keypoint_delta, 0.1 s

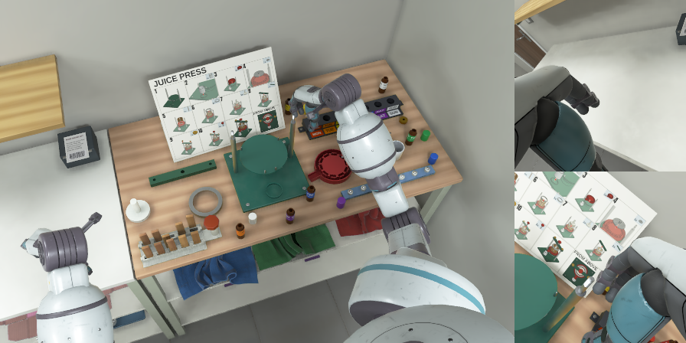R 137 1193 957, -1 100 -1, -52 0 86, 54, tips 22 20 153, 34 95 155, 9 94 155. L -511 1115 449, 0 100 0, 91 0 -41, 119, tips 21 13 152, 30 -130 154, 6 -130 154. Base. Camera 1406, -1 84 54, 100 1 0

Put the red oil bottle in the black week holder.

R530512536489500500515499503t500503500i500501500m500497500 L500500500t500500500 B500500500
